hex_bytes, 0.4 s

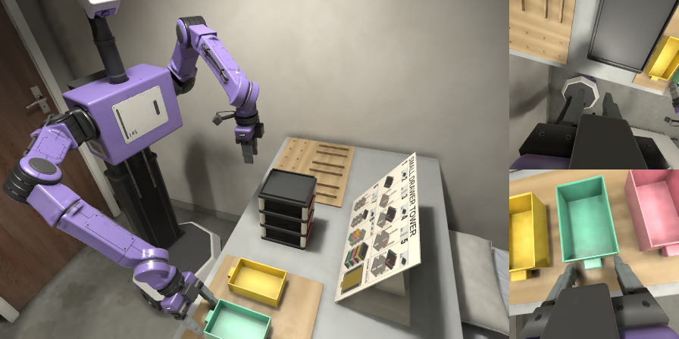R -184 784 379, 52 83 -21, -37 0 -93, 72. L -48 541 764, 2 100 2, -29 3 -96, 36. Base. Camera 821, -4 62 79, 100 7 0

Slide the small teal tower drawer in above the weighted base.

7FE802807800800800A8D8008008008008008009D6800800800
